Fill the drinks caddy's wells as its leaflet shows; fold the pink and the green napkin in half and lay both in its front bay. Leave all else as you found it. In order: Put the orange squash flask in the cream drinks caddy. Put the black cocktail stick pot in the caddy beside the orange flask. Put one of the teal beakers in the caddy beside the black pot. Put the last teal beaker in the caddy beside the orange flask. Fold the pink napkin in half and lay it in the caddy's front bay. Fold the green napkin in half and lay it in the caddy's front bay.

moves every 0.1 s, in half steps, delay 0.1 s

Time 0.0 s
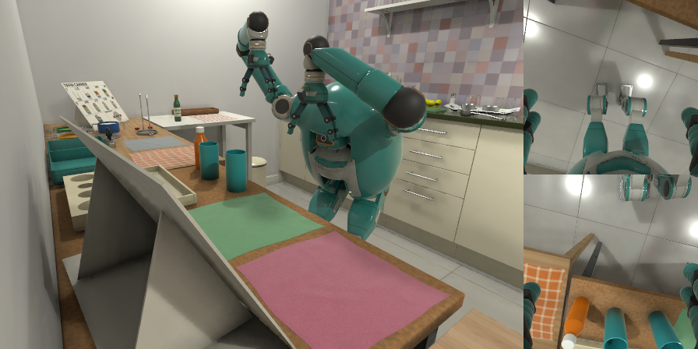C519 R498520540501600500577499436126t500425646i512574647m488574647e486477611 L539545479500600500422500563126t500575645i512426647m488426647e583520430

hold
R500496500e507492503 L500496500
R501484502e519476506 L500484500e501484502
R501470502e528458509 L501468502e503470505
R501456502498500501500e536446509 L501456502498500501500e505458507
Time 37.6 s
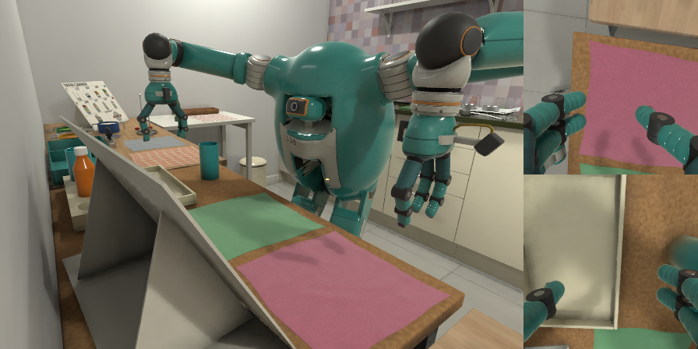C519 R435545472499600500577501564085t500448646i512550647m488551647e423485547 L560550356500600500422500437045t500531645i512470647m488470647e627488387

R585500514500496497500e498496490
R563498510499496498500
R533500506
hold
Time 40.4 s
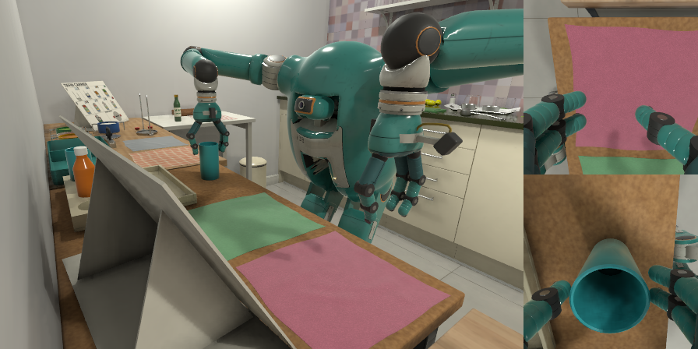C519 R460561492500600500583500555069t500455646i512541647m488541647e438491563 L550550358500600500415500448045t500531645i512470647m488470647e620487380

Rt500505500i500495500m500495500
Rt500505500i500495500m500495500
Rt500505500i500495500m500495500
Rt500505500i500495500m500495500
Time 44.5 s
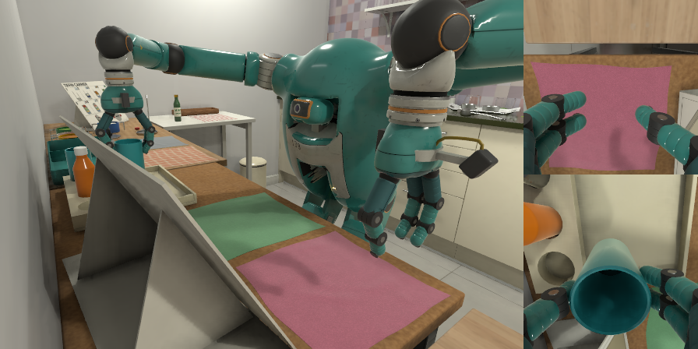C519 R420546430501600500583499555053t500463645i512533647m488534647e431492505 L544550335501600500415500448045t500531645i512470647m488470647e615487358

R440500432
R453508447
R469516466
R483514483
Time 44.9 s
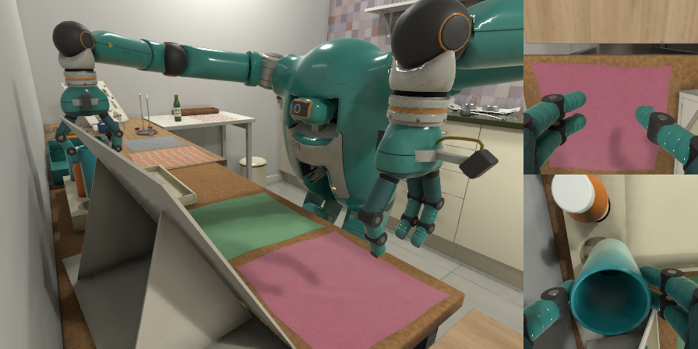C519 R407547415501600500583499555053t500463645i512533647m488534647e438494482 L544550335501600500415501448045t500531645i512470647m488470647e615487358

hold
hold
hold
R498502501
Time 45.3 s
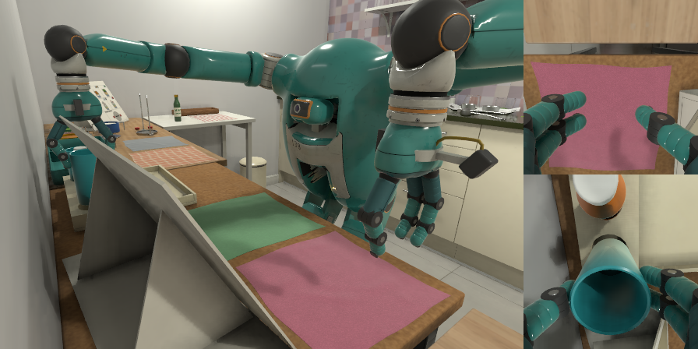C519 R406548414500600500583500555053t500463645i512533647m488534647e439494481 L544550335500600500415500448045t500531645i512470647m488470647e615487358

R495504503499500498500
R493506505
R495508503499500498500
R497510502
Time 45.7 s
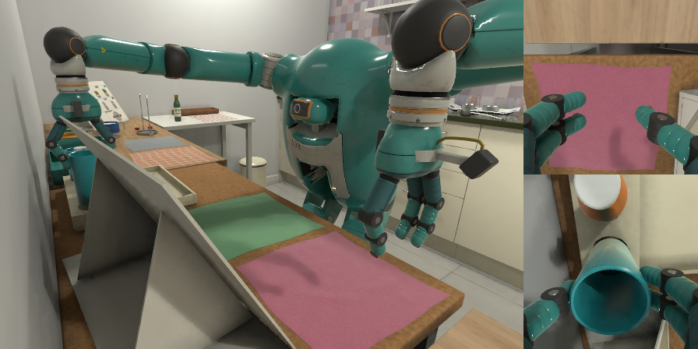C519 R405549415501600499583500555053t500463645i512533647m488534647e438495482 L544550335500600500415500448045t500531645i512470647m488470647e615487358

R498510501
R500510500
R500512500
R500512500
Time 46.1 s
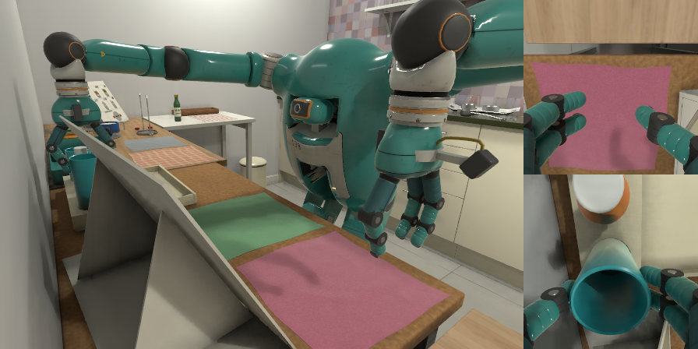C519 R405551415501600499583500555053t500463645i512533647m488534647e438496482 L544550335500600500415500448045t500531645i512470647m488470647e615487358

R502512499
R502510499
R500510500
R500510500
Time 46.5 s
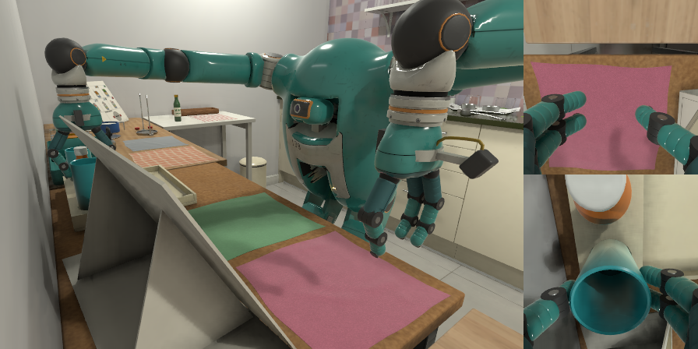C519 R405554415501600499583500555053t500463645i512533647m488534647e438498482 L544550335500600500415500448045t500531645i512470647m488470647e615487358

R500512500
R500512500
R500510500
R500510500
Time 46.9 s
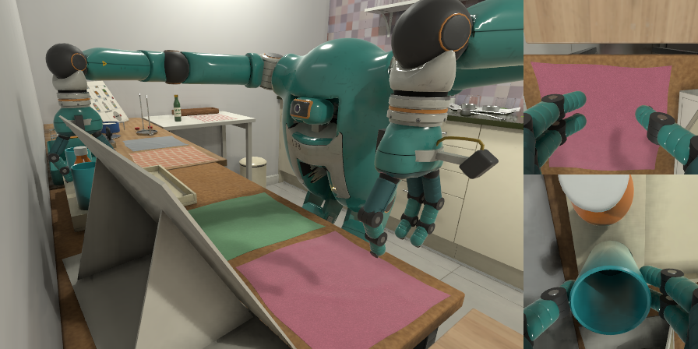C519 R405556415501600499583500555053t500463645i512533647m488534647e438499482 L544550335500600500415500448045t500531645i512470647m488470647e615487358

R500512500
R500512500
R500510500
R500500500
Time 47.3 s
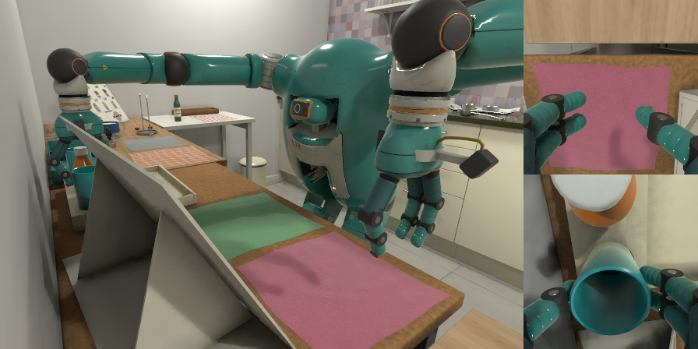C519 R405558415501600499583500555053t500463645i512533647m488534647e438500482 L544550335500600500415500448045t500531645i512470647m488470647e615487358

hold
hold
hold
hold
hold
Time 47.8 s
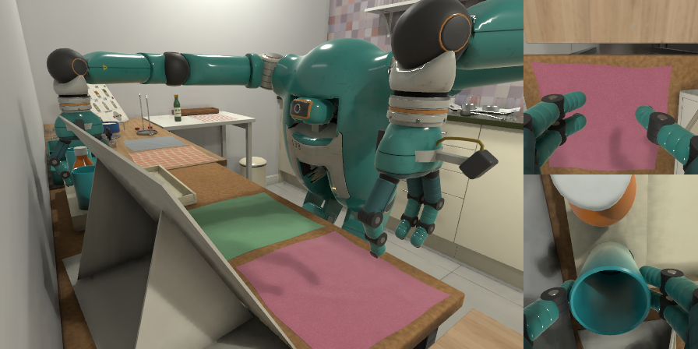C519 R405558415501600499583500555053t500463645i512533646m488534647e438500482 L544550335500600500415500448045t500531645i512470647m488470647e615487358

Rt500510499i500492499m500492499
Rt500501500i500499500m500499500
Rt500499500i500501500m500501500
R500496500t500498500i500503500m500503500
R500478500t500497500i500504500m500504500
R504456499t500493500i500509500m500508500 L500498500
R524444493t500491500i500510500m500509500
R549448486t500494500
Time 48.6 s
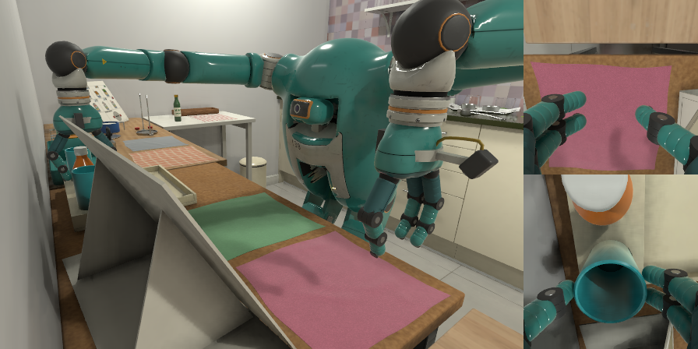C519 R406552414501600499583500555066t500457645i512540647m488540647e438496483 L544550335500600500415500448045t500531645i512470647m488470647e615487358

R573470476 L500500500
R592492470
R601502466500502500500 L498500501
R602502468
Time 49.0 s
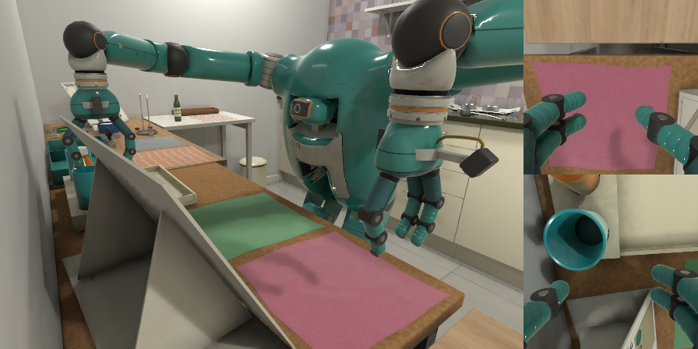C519 R423547409500600499583500555076t500453645i512545647m488545647e438494483 L544550335500600500415501448045t500531645i512470647m488470647e615487358

R602504468 L501498502
R600504469
R602504468 L500498500
R602502468502502499500
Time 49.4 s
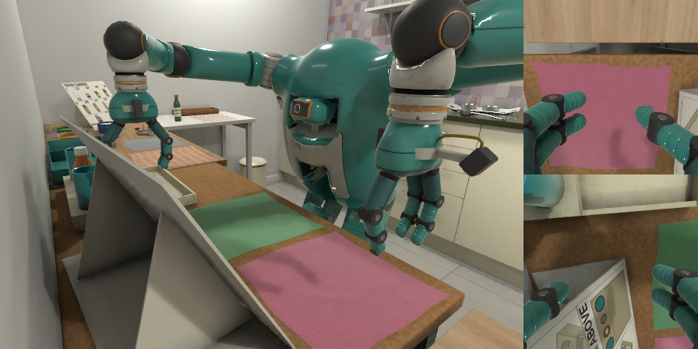C519 R442547404500600499584501554076t500453645i512545647m488545647e440494479 L544550336500600500415500448045t500531645i512470647m488470647e615487358

R602502468
R602502468
R600504469
R602504468499502498500
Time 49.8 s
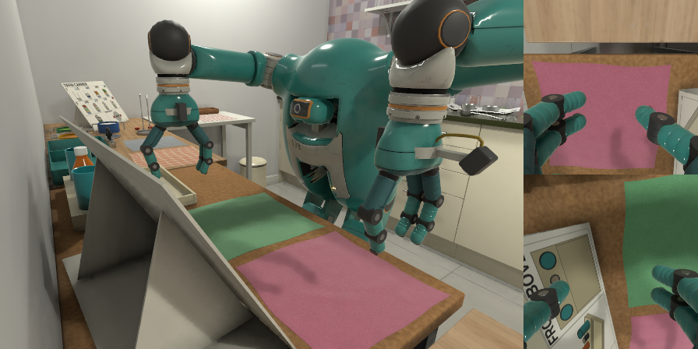C519 R464548397500600500584500554076t500453645i512545647m488545647e446494470 L544550336500600500415500448045t500531645i512470647m488470647e615487358

R601504466
R601504466 L500498500
R600502469500500500500
R600502469
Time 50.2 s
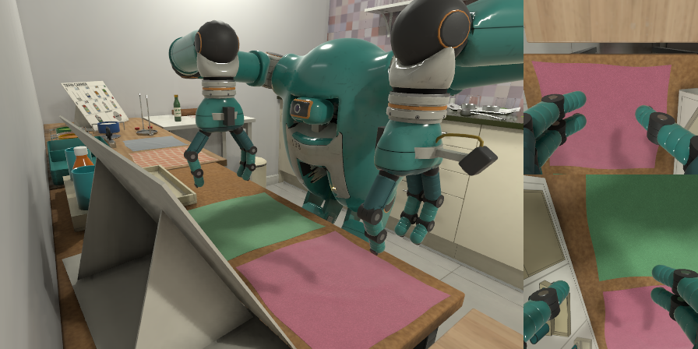C519 R489549389500600500585500553076t500453645i512545647m488545647e459494457 L544549336501600500415500448045t500531645i512470647m488470647e615487358

R600504469500502500500
R598502469 L498500501
R582502475
R562502481
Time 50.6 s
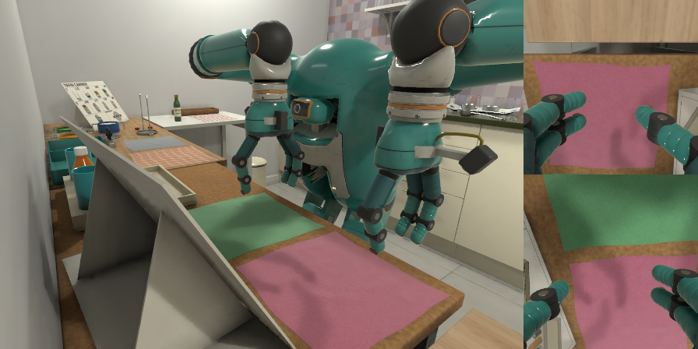C519 R508549384500600500585500552076t500453645i512545647m488545647e471494449 L544549336501600500415501448045t500531645i512470647m488470647e615487358

R534502489
hold
R500500500
hold
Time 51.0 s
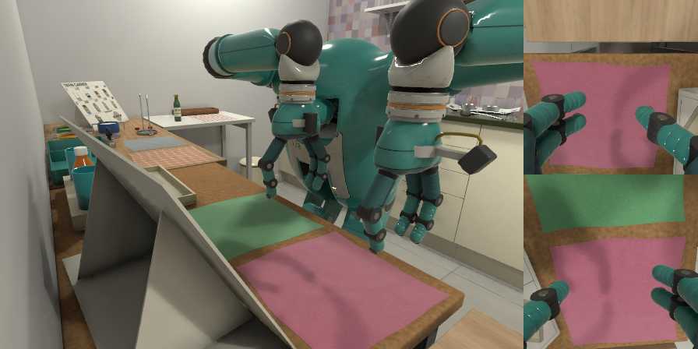C519 R517549381500600500585500552076t500453645i512545647m488545647e478494446 L544549336500600500415500448045t500531645i512470647m488470647e615487358

R500504500t500504500i500496500m500496500 L503504500
R502522503t500512500i500488500m500488500 L506522501
R506546505502500499500t500512500 L508544504
R507572507t500512500i500488500m500488500 L509570506
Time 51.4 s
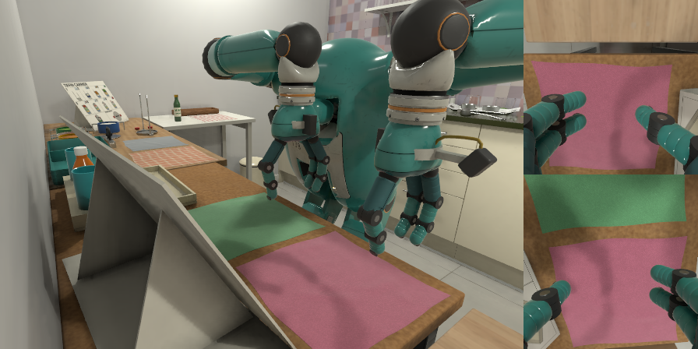C519 R517551381500600500585500552069t500456646i512542647m488542647e477495446 L545551336501600500415501448045t500531645i512470647m488470647e615488358

R507588507502498499500t500503500i500498500m500498500 L512588506
R507588507t500508499i500493499m500493499 L512590506
R503580505t500502500i500498500m500498500 L508580504500498500500
R502566503t500508499i500494499m500494499 L504566502
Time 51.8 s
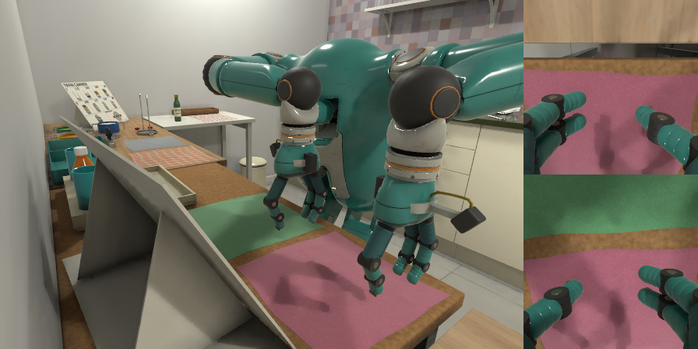C519 R519571383501600501585499553046t500468645i512532646m488531646e478507446 L547571337501600500415501448045t500531645i512470647m488470647e615494357

R500552500t500499500i500500501m500500501 L500552500
R500528500m500501500 L500528500
Ri500502500
Rm500501500
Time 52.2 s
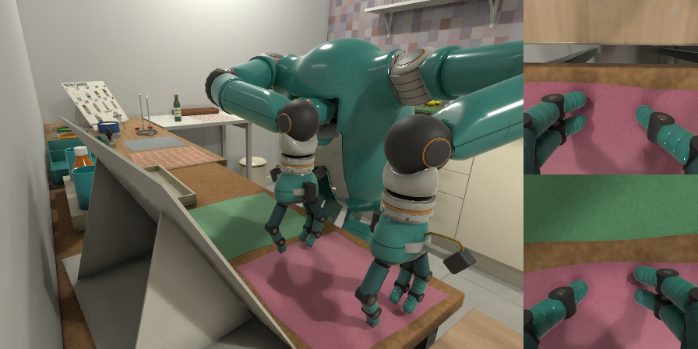C519 R519580383501600501585499553043t500470645i512530647m488530647e478511446 L547580338501600500415501447045t500531645i512470647m488470647e614497356

R500500500
hold
R500502500 L500502500
R500504500 L500504500
R500506500 L500506500
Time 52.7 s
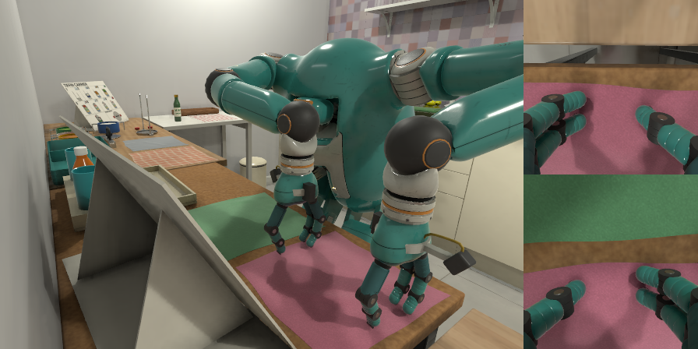C519 R519580383501600501585499553045t500468645i512531646m488531647e478511446 L548580338501600500415501447045t500531645i512470647m488470647e615497356

R500506500 L500506500
R500504500 L500504500
R500504500 L500504500
R500506500 L500506500
hold
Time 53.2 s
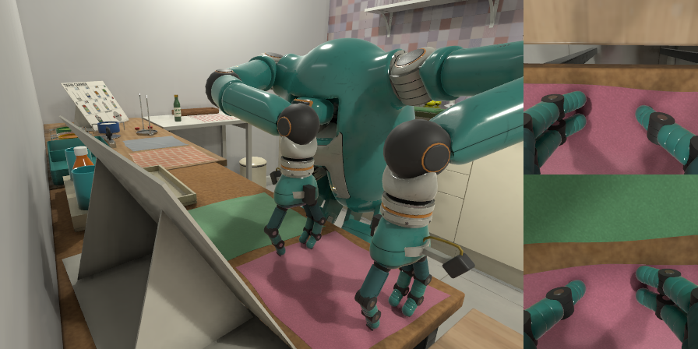C519 R519581383501600501585499553045t500468645i512531646m488531647e479511446 L548581338501600500415501447045t500531645i512470647m488470647e614497356

R500506500t500500501
Ri500500501
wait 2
R503506500t500504500i500496500m500496500 L501504502t500496500i500504500m500504500
R504506502t500505500i500495500m500495500 L504504502i500505500m500505500
R507506503m500495500 L505504504t500495500m500505500
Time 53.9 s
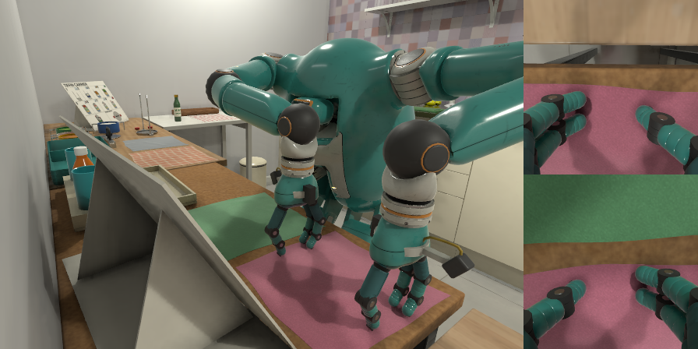C519 R519581383501600501585499553045t500468646i512530647m488530647e479511446 L548581338501600500415501447044t500531645i512470646m488470647e614497356

R508506504i500495500m500495500 L506504505t500495500i500505500m500505500
R509506503t500506499i500495500m500495500 L506504505t500495500i500505500m500505500
R509506503t500506499i500495500m500495500 L506504505t500495500i500505500m500505500
R509506503i500495500m500495500 L506504505t500495500i500505500m500505500
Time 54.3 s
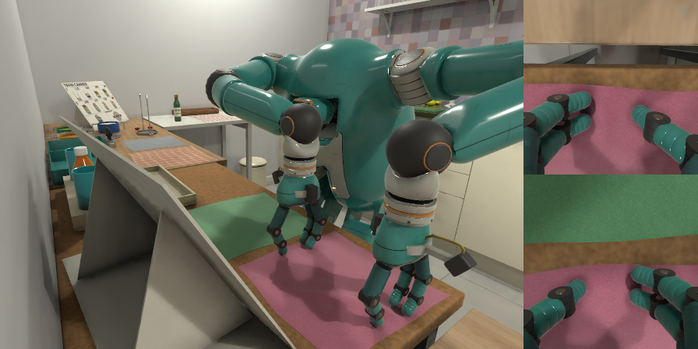C519 R520581384500600500585499553039t500469646i512526647m488524647e479511446 L549581338501600500415501447036t500528646i512475646m488475647e615497357

R509506503t500506500i500495500m500495500 L506506505t500495500i500505500m500505500
R509506503i500495500m500495500 L508506504502500499500t500494500i500505500m500505500
R509506503i500496500m500495500 L509506506t500499499i500505500m500505500
R511506505t500506499i500495500m500495500 L509506506t500499499i500505500m500505500
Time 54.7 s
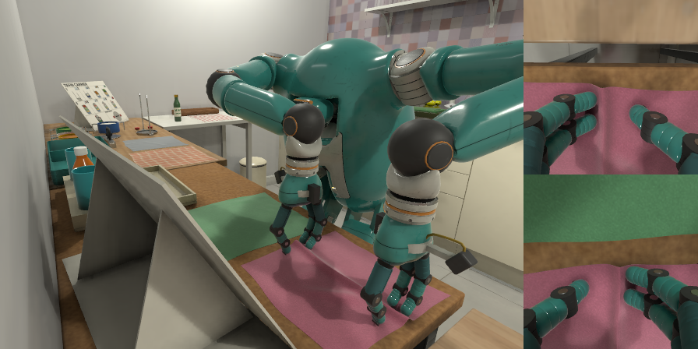C519 R521581384500600500585500553031t500471646i512521646m488518647e479511446 L549581339500600500415500447028t500526646i512480646m488480647e616496357

R513506505t500507499i500495500m500495500 L510506508i500505500m500505500
R513506505i500495500m500495500 L510506508t500499500i500505500m500505500
R512506506i500496500m500495500 L509504506t500499500i500504500m500505500
R511506505t500507499i500496500m500495500 L509504506t500499500i500504500m500505500
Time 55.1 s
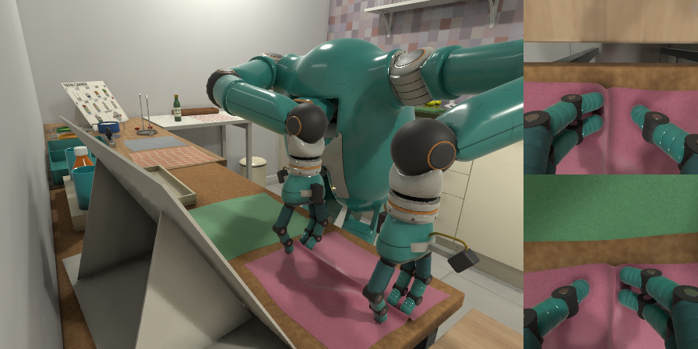C519 R523581385500600500585500553024t500472646i512515646m488513647e479511445 L550581340500600500415500447024t500527646i512486646m488486647e617496357

R511506505i500496500m500495500 L509506506i500504500m500505500
R511506505i500496500m500495500 L509506506i500504500m500505500
R511506505t500506499i500496500m500495500 L509506506t500498499i500504500m500505500
R512506506t500506499i500496500m500495500 L509506506t500498499i500504500m500505500
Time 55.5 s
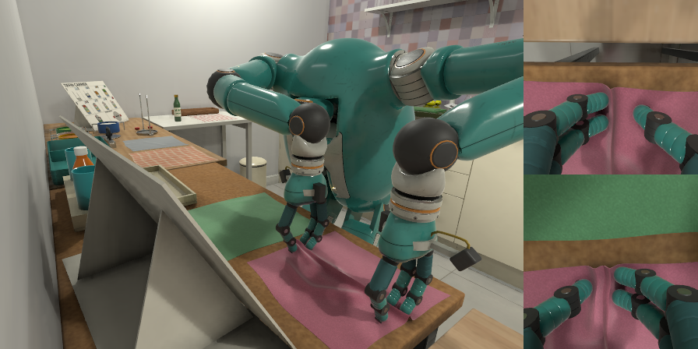C519 R524581386500600500585500553017t500474646i512510646m488507647e480511445 L552581341500600500415500447021t500530646i512491646m488492647e619495358

R512506506i500496500m500495500 L510506508i500504500m500505500
R511506505t500506499i500496500m500495500 L510504508t500499500i500504501m500505500
R511506505i500496500 L509504506i500504501m500504500
R511506505t500506500i500496501 Li500504500
